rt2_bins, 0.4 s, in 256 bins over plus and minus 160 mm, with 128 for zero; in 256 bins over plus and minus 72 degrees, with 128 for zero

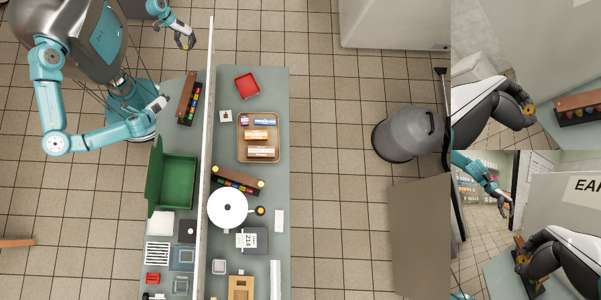R 382 -201 228, -30 46 -83, 71 69 12, 18, tips 15 29 124, 23 61 125, 6 64 125. L 427 90 214, 7 -35 -93, -96 -27 3, 18, tips 14 -30 124, 23 -62 125, 6 -63 125. Base. Camera 792 -668 1504, -5 24 -97, 97 23 0

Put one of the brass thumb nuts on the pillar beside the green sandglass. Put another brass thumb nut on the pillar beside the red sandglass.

0 140 127 122 123 116 153 247 128 129 127 128 128 128 127 128 127 151 86 113 153 132 142 246 128 128 128 128 128 128 128 128 128 128 128 128
